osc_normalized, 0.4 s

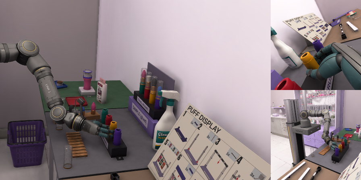R 603 -223 62, 97 2 -25, 2 -100 0, 23, tips 13 21 104, 18 57 105, 4 58 105. Base. Camera 254 -1316 623, 35 88 -32, 94 -34 9

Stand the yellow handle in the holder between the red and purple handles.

[0.002, 0.001, 0.006, 0.000, 0.000, 0.000, 0.39, -0.003, -0.072, 0.020, 0.003, 0.051, 0.012, 0.000, 0.028, 0.007, 0.000, 0.000, 0.000]
